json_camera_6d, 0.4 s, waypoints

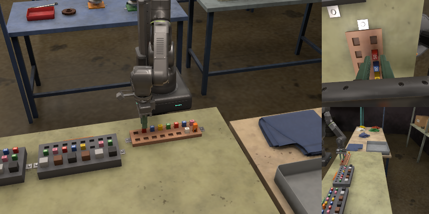R -69 66 1432, 0 80 60, -22 -59 78, 21. Base. Camera 971, 0 -80 -60
{"arm": {"position": [-0.069, 0.066, 1.432], "rotation": [-0.976, 0.132, -0.175, -0.219, -0.587, 0.779], "gripper": 0.021}, "base": [0.000, 0.000, 0.000]}

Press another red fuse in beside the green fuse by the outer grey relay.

{"arm": {"position": [-0.069, 0.069, 1.433], "rotation": [-0.976, 0.132, -0.175, -0.219, -0.587, 0.779], "gripper": 0.021}, "base": [0.000, 0.000, 0.000]}
